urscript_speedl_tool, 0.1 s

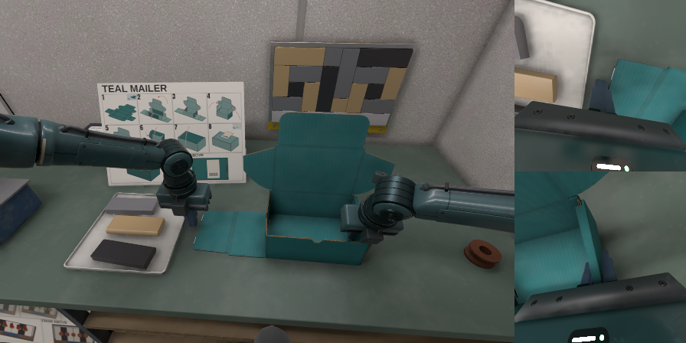R 236 488 366, 3 93 36, 100 0 -9, 9. L -165 496 409, 1 100 6, 100 0 -8, 0. Base. Camera 1384, 0 63 78, 100 0 0

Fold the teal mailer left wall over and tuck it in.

speedl(in_tool([0.000, 0.000, 0.000, 0.00, 0.00, 0.00]), a=5) # right
rq_move(255) # right
speedl(in_tool([0.000, 0.002, 0.008, 0.00, 0.00, 0.00]), a=5) # left
rq_move(254) # left
set_base([0.000, 0.000, 0.00])
